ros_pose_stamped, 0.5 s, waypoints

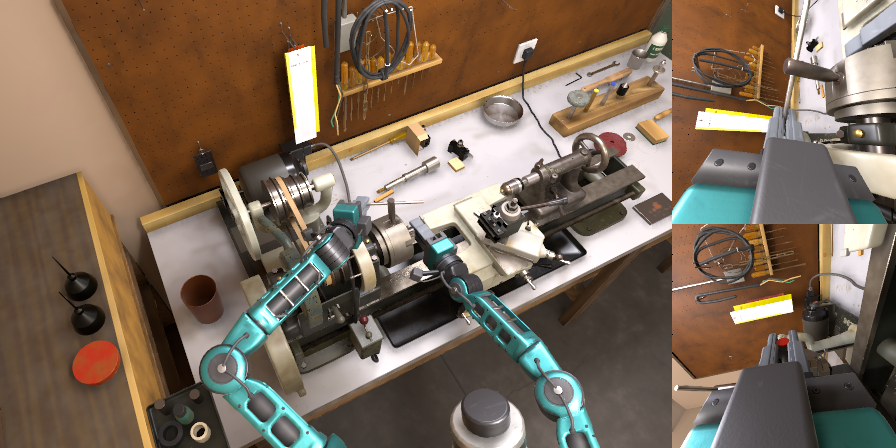R 674 256 312, 69 72 -9, -6 -6 -100, 15. L 614 383 432, 92 -4 -38, -38 -22 -90, 6. Camera -50 205 1352, 53 20 -83, 32 -95 -2
right_pose: {position: {x: 0.6743, y: 0.2556, z: 0.3118}, orientation: {x: -0.684, y: 0.275, z: -0.252, w: 0.626}}
right_gripper: {position: 0.0154}
left_pose: {position: {x: 0.6141, y: 0.3830, z: 0.4324}, orientation: {x: -0.642, y: 0.527, z: -0.446, w: 0.332}}
left_gripper: {position: 0.0064}

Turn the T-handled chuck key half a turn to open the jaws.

right_pose: {position: {x: 0.6740, y: 0.2554, z: 0.3119}, orientation: {x: -0.684, y: 0.275, z: -0.252, w: 0.627}}
right_gripper: {position: 0.0000}
left_pose: {position: {x: 0.5771, y: 0.3467, z: 0.4436}, orientation: {x: -0.660, y: 0.439, z: -0.461, w: 0.399}}
left_gripper: {position: 0.0058}
